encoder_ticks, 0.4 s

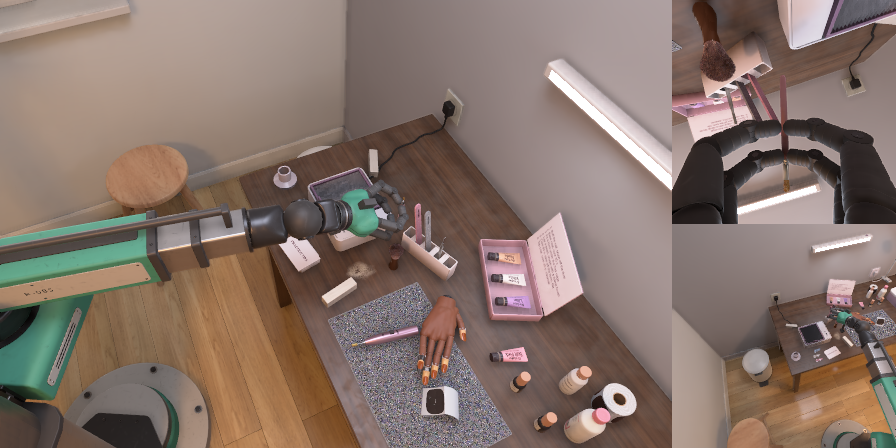R joints 74 51 60 29 -30 -104, 333 -756 848, 48 -77 -43, 88 39 28, 1, tips 18 -9 129, 18 7 128, -18 10 132, -18 -8 131. Torso joints 624. Camera -312 -657 1690, 58 3 -82, 6 -100 0
2887,51,60,2380,1710,859,1,18,-9,129,18,7,128,-18,10,132,-18,-8,131,624

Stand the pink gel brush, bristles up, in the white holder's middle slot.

2902,49,59,2426,1714,613,0,18,4,120,18,-12,115,-18,-14,112,-18,16,112,624
